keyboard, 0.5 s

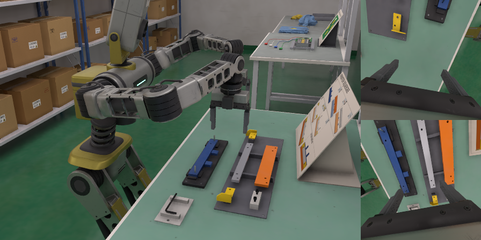R 150 479 1116, 0 100 0, 94 0 -33, 93. L 207 506 1484, 0 100 0, -94 0 33, 110. Base. Camera 650, -1 38 93, 100 1 0

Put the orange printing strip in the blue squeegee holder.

R> d84 f39 w9 x29
